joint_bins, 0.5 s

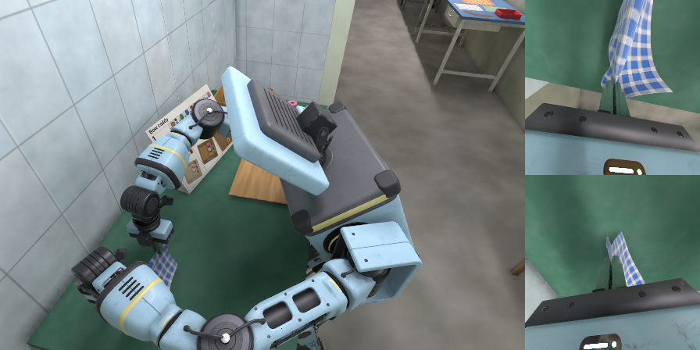R joints 140 2 -118 70 120 -73 171, 563 6 127, -1 1 -100, -92 38 2, 2. L joints 120 24 -86 67 89 -95 -69, 632 179 126, 0 1 -100, -93 37 0, 2. Torso joints 373. Base. Camera 371 554 912, -15 -71 -68, -98 18 3

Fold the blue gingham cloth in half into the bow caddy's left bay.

130 135 138 123 124 114 82 0 135 139 133 157 134 119 189 0 128 128 128 128
